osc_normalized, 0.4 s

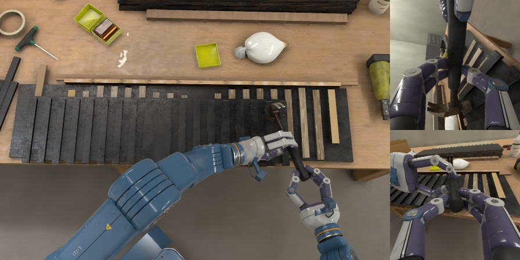R 681 16 125, 49 81 -32, 84 -53 -6, 13, tips 0 -17 144, 12 13 146, -12 13 147. L 715 95 109, 82 -48 -31, -36 -2 -93, 19, tips 0 18 145, 12 -18 146, -12 -18 146. Camera 362 89 1136, 19 20 -96, 72 -70 0

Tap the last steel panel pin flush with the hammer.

[0.010, 0.011, 0.062, -0.001, 0.004, 0.007, 1.00, 0.000, 0.000, 0.000, 0.000, 0.000, 0.000, 0.000, 0.000, 0.000, 0.010, 0.015, 0.068, -0.008, -0.006, 0.002, 0.93, 0.000, 0.000, 0.000, 0.000, 0.000, 0.000, 0.000, 0.000, 0.000]
